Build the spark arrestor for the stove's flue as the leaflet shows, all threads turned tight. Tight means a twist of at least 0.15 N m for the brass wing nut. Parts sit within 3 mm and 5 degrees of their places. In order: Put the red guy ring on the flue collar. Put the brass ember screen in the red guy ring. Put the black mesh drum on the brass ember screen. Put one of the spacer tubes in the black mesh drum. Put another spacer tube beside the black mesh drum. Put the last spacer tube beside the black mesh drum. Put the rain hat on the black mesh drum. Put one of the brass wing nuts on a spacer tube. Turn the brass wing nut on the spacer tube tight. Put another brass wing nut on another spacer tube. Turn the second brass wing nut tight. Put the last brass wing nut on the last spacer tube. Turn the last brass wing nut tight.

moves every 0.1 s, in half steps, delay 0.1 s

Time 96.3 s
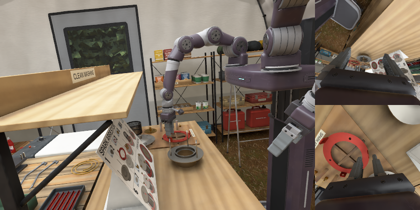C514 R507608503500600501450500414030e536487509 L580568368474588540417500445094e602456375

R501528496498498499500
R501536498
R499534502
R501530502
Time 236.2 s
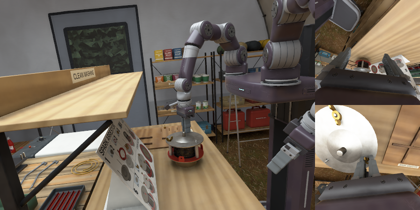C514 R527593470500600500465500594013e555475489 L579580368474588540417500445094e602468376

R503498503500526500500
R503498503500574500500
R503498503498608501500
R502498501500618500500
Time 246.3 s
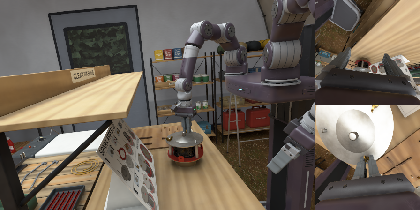C514 R528593471501600500421500562013e556475489 L580580368474588540417500445094e603469376

R500500500498500501500
R500498500500484500500
R501498502501444502500
R503498503501404502500
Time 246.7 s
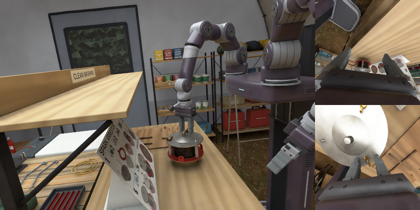C514 R527593471500600500422500562042e556475489 L579580368474588540417500445094e603468376

R503498503500386500500
R502498501500382500500
R501500502500382500500
R501500502500382500500
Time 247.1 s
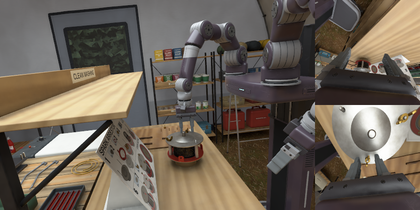C514 R528593471500600500400500493042e556475489 L580580368474588540417500445094e602468376

R501498502500382500500
R502498501500382500500
R503498503500382500500
R503498503500382500500
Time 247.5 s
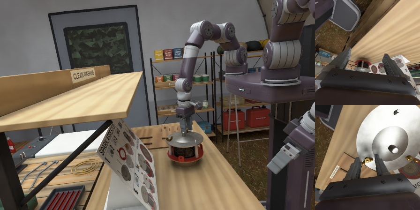C514 R528593471500600500451500413042e556475489 L579580368474588540417500445094e602468376

R501498502500382500500
R501498502500390500500
R502498501500432500500
R502498501500476500500
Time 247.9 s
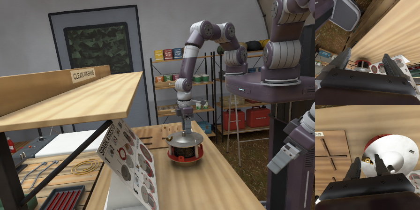C514 R527593471500600500525500403042e556475490 L580580368474588540417500445094e602468376

hold
hold
R501500502501500502460
R501500502501500502460
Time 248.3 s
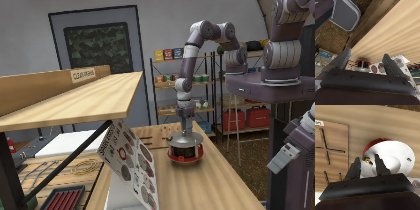C514 R527593471500600500535500406042e556475489 L580580368474588540417500445094e602468376

R502498501500500500460
R503498503500502500486
hold
R503498503500512500500
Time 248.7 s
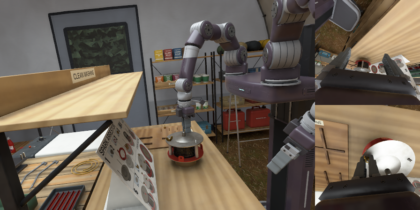C514 R527593471500600500535500406013e556475489 L579580368474588540417500445094e603468376

R503498503499526498500
R503498503499530498500
R502498501500530500500
R502498501500524500500
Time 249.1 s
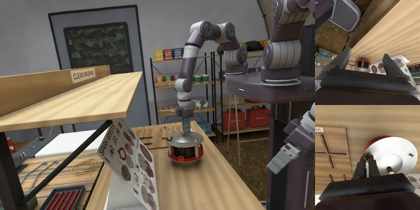C514 R527593471500600500521500402013e556475489 L580580368474588540417500445094e603468376

R502498501500516500500
R501498502500512500500
R501498502500510500500
R501498502500510500500
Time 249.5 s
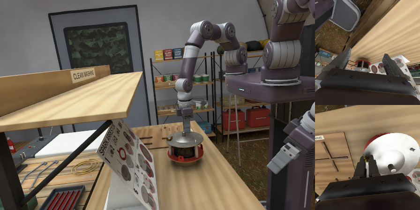C514 R528593471500600500507500400013e556475489 L580580368474588540417500445094e602468376

R501498502500510500500
R501498502500508500500
hold
hold
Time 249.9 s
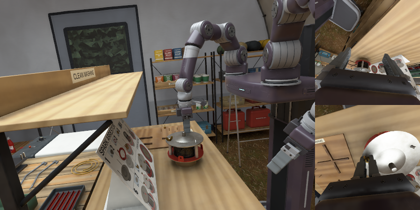C514 R528593471500600501502501400013e556475489 L580580368474588540417500445094e603468376

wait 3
R499498502
hold
hold
R499498502498500501515
hold
hold
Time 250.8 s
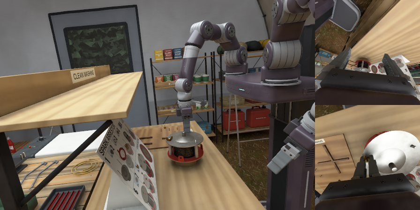C514 R527593471500600500502500400028e555475490 L580580368474588540417500445094e602468376

hold
R503486503
R503466505
R496456524500492500500
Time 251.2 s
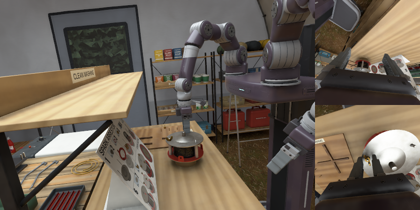C514 R527591471500600500502500400028e557472490 L579580368474588540417500445094e602468376

R486464557500478500500
R477482583500470500512
R474504596502466499500
R473520600502462499500
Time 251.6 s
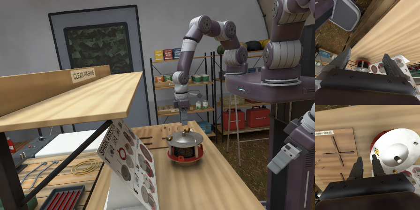C514 R524585484500600499518499402040e554468501 L580580368474588540417500445094e603468376

R473530598502462499500
R473534598502464499500
R475536598502464499500
R474534596501462502500
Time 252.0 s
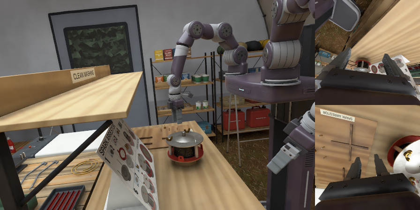C514 R517592505501600500544499410040e547473513 L579580368474588540417500445094e603469376

R475534598501462502500
R475534598501464502500
R473534598502464501500
R473536598502464501500
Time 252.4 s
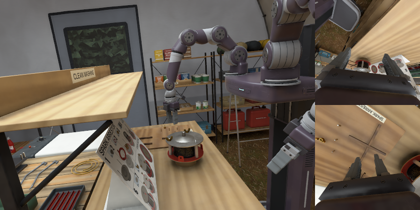C514 R512599525501600499567499426040e542481527 L579580368474588540417500445094e603469376

R475536598502464501500
R475534598502462501500
R475536600501462502500
R474534596501464502500
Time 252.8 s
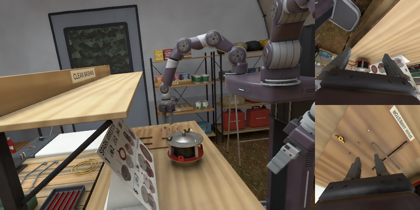C514 R506607546501600499585499447040e539491541 L579580368474588540417500445094e603469376

R476532587502468501500
R480526574502472501500
R487518553502480501500
R494510531502488501500
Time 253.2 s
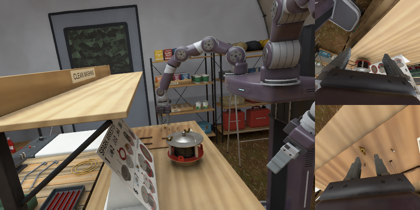C514 R501613563501600499595499467040e539500550 L579580368474588540417500445094e603469376

R499504513
R499500504
hold
hold
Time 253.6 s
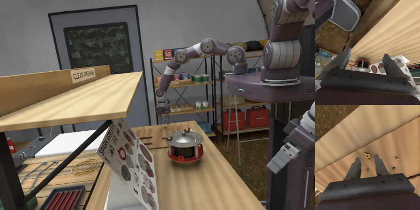C514 R500614565500600500596500471040e539501551 L579580368474588540417500445094e603469376

hold
hold
hold
R504498499
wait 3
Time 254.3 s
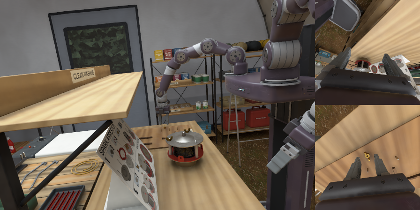C514 R500614565500600500596500471040e539501551 L580580368474588540417500445094e603469376

R501516502
R501530504498500501500
R503534503
R502528501
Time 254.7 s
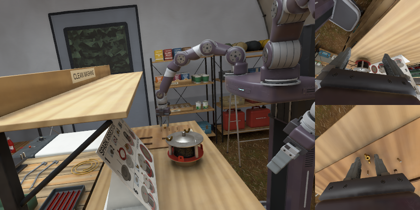C514 R500620566500600499596499471040e539506552 L579580368474588540417500445094e603469376

R502514499
hold
hold
R502500501500500500460
hold
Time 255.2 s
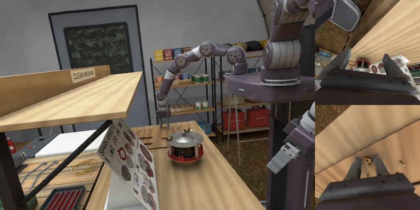C514 R500622565500600499596500471040e539508551 L580580368474588540417500445094e603469376

hold
hold
hold
hold
R504476493500496500500
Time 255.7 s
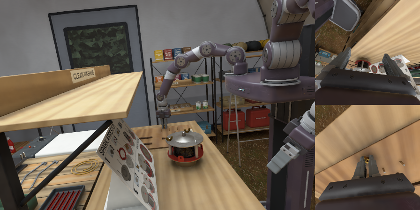C514 R500622566500600499596500471013e539508552 L579580368474588540417500445094e603469376

R507456480500488500500
R514450453500474500500
R522454426500458500500
R526458410500448500500
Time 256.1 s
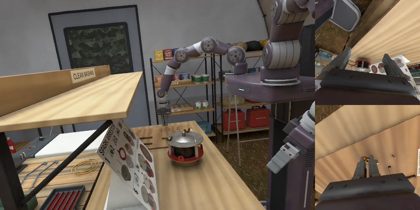C514 R503612556500600500599500489013e539496545 L580580368474588540417500445094e603469376

R530462403499444498500
R531462400498444499500
R529462401498444501500
R530464403498442501500
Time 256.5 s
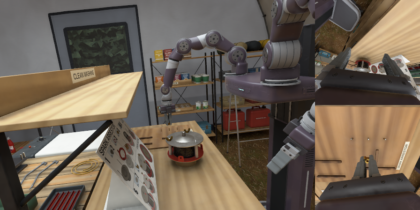C514 R509604535499600500595500530013e541485532 L579580368474588540417500445094e603469376

R529464401499442498500
R529462401499444498500
R529462401498442499500
R531462400498442499500
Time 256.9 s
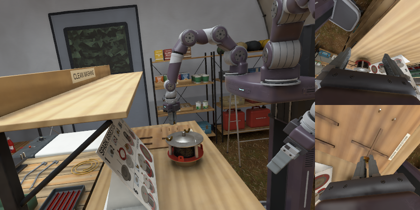C514 R515597513500600501574500567013e545476517 L579580368474588540417500445094e602469376

R531462400498442501500
R529462401498442501500
R530464403498444499500
R532464402498444499500
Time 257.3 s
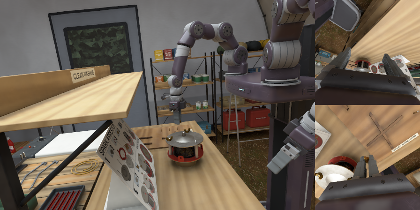C514 R520590494499600500544500590013e550471506 L580580368474588540417500445094e602469376

R531466400498442499500
R531476399499440498500
R530488395500440500500
R530500395498440501500
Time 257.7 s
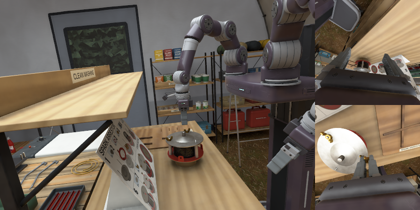C514 R527584470500600501497499600013e559468491 L580580368474588540417500445094e602468376

R530506397498440499500
R529510401498444499500
R528510410498448501500
R523508432498460501500
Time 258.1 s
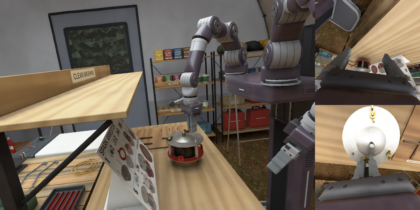C514 R532586451500600501460499592013e562472481 L580580368474588540417500445094e602468376

R515506455498474501500
R506502478498486501500
hold
hold
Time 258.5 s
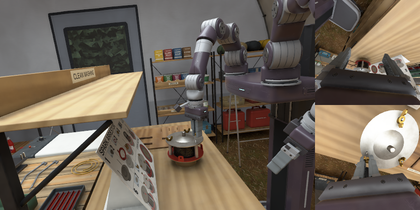C514 R535587442500600500445500584013e565476475 L580580368474588540417500445094e602468376

hold
R502498501
hold
R501500502
R496502501
R493504498
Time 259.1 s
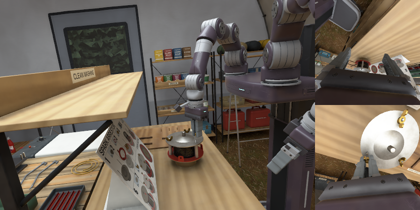C514 R535587442500600500445500584013e564476475 L580580368474588540417500445094e603468376

R493506498
R493506498
R493504498498500501500
R498506499
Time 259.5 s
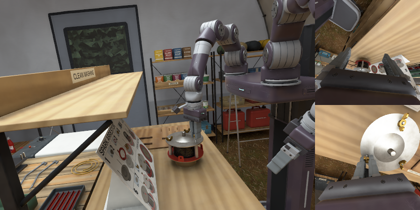C514 R533589441500600500445500584013e563478474 L580580368474588540417500445094e603468376

R502508501
R505508503
R505506505
R505508503
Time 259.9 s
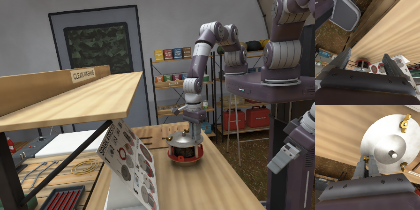C514 R533591441500600500445500584013e563479474 L580580368474588540417500445094e602468376

R502510501
R501510502
R501506502
hold
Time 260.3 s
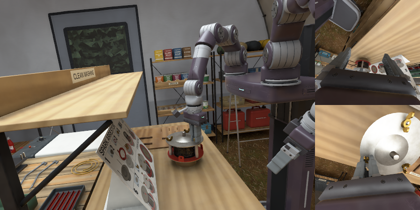C514 R533593441500600500445500584013e563481474 L580580368474588540417500445094e602468376

hold
hold
R501504502500550500500
R501504502500600500500
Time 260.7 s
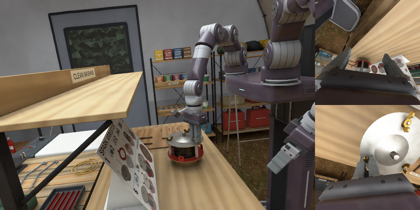C514 R533593441500600500457500591013e563481474 L580580368474588540417500445094e602468376

R501504502500618500500
R501504502500620500500
R501504502500622500500
R501504502500622500500
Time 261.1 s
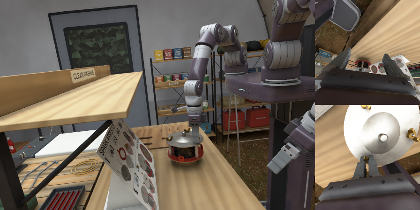C514 R533593441500600500544500590013e563481473 L580580368474588540417500445094e603468376

R501504504500620500500
R501504504498620501500
R501504504500620500500
R501504504500620500500
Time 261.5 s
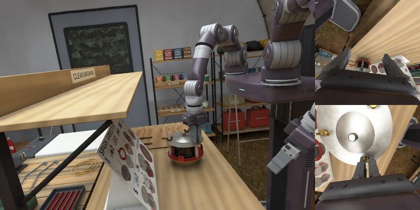C514 R533593441499600500594501533013e563481473 L580580368474588540417500445094e603468376

R501504504498620501500
R501504504500620500500
R501504504500622500500
R501504504498622501500
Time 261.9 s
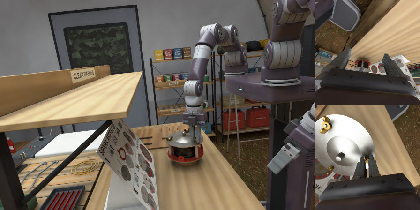C514 R533593441500600501578501438013e563482473 L580580368474588540417500445094e602468376

R503504503498620501500
R503504503498620501500
R503504503499622498500
R503504503499620498500
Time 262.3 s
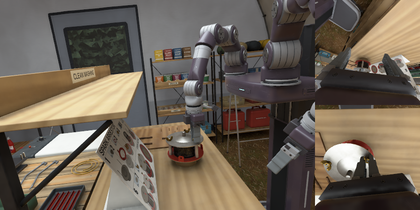C514 R533593441500600501500501400013e563482473 L580580368474588540417500445094e602468376

R503504503498620501500
R503504503498622501500
R502504501498622501500
R502504501498620501500
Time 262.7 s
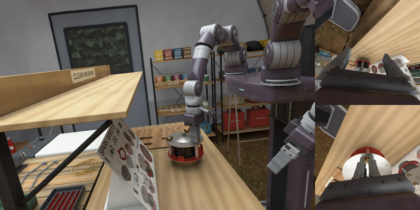C514 R533593441500600500422500438013e563482473 L580580368474588540417500445094e602468376

R502504501498620501500
R502504501498620501500
R502504501498620501500
R502504501498614501500
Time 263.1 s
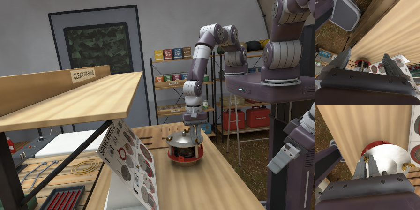C514 R533593441500600500402500522013e563482474 L580580368474588540417500445094e602468376

R501504502498572501500
R501504502498526501529
R501504502498500501500
R501500502500484500500
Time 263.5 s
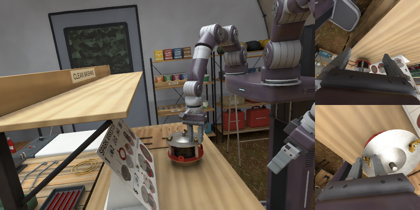C514 R533593441500600500414501550042e563482474 L580580368474588540417500445094e603468376

R501500502500444500500
R498500501498404501500
R501500502498384501500
R501498502500380500500
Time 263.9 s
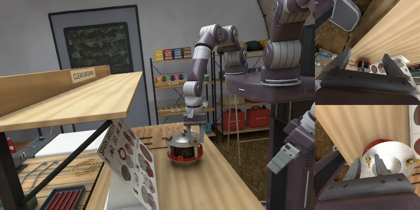C514 R533594441501600500400501503042e562482473 L580580368474588540417500445094e603468376

R502496501500382500500
R502496501500382500500
R501498502500382500500
R501498502500382500500
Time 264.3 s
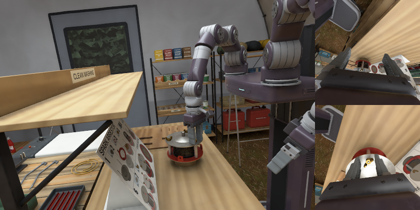C514 R533593441501600501444501417042e563482473 L580580368474588540417500445094e602468376

R503498503500382500500
R502498501500382500500
R501498502500380500500
R501498502500382500500
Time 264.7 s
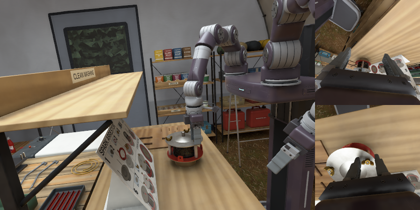C514 R533593441500600501530501405042e563482473 L580580368474588540417500445094e602468376

R501498502500382500500
R502498501500382500500
R502498501500380500500
R502498501500382500500
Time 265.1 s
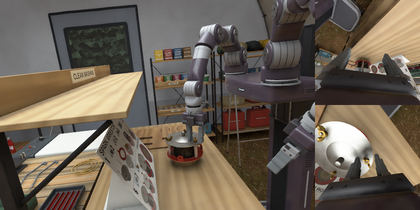C514 R533593441500600500593500463042e563482473 L580580368474588540417500445094e602468376

R501498504500382500500
R501498504500382500500
R501498502501382502500
R502498501501382502500
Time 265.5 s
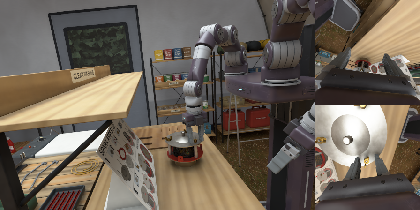C514 R533593441500600500587500549042e563482473 L580580368474588540417500445094e603468376

R502498501500380500500
R502498501500380500500
R501498502500382500500
R501498502500382500500
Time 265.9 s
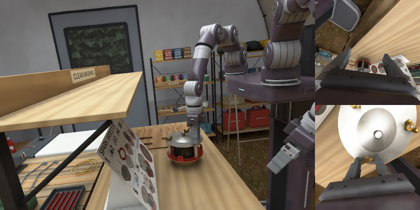C514 R533593441500600500516500599042e563482473 L580580368474588540417500445094e602468376

R501498502500380500500
R502498501500388500500
R503498503500432500500
R503498503498476501500
